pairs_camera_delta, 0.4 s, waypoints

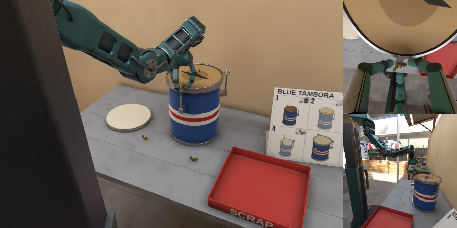R 35 -115 1085, 4 83 55, 65 39 -65, 36, tips 0 -25 151, 25 14 153, -22 13 153. Base. Camera 831, -4 -83 -55

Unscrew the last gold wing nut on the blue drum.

position x=+1 y=-1 z=+2 grip=+3 thumb thumb_x=+0 thumb_y=-2 thumb_z=+1 index index_x=-1 index_y=-1 index_z=+0 middle middle_x=-2 middle_y=+1 middle_z=+0 | base forward=+0 left=+0 turn_left=+0.0
